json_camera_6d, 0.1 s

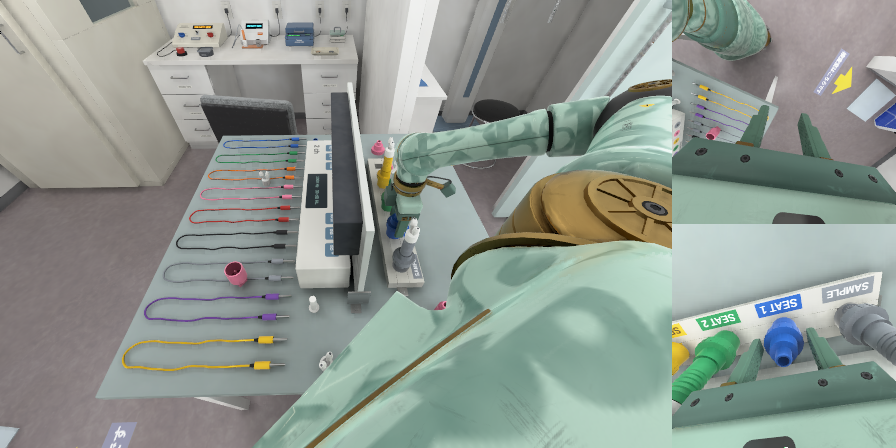R 157 -4 652, -1 64 77, 2 77 -64, 61. L -407 222 129, 0 63 77, -97 20 -17, 42. Base. Head -45 50. Camera 573, 0 -64 -77
{"right": {"position": [0.157, -0.004, 0.652], "rotation": [1.000, -0.010, 0.020, 0.021, 0.772, -0.635], "gripper": 0.061}, "left": {"position": [-0.407, 0.222, 0.129], "rotation": [0.258, 0.747, -0.613, -0.966, 0.197, -0.166], "gripper": 0.042}, "base": [0.000, 0.000, 0.000], "head": [-0.785, 0.874]}

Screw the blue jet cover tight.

{"right": {"position": [0.157, -0.005, 0.652], "rotation": [0.887, -0.355, 0.295, 0.461, 0.686, -0.562], "gripper": 0.061}, "left": {"position": [-0.407, 0.222, 0.129], "rotation": [0.258, 0.747, -0.613, -0.966, 0.198, -0.165], "gripper": 0.042}, "base": [0.000, 0.000, 0.000], "head": [-0.785, 0.874]}
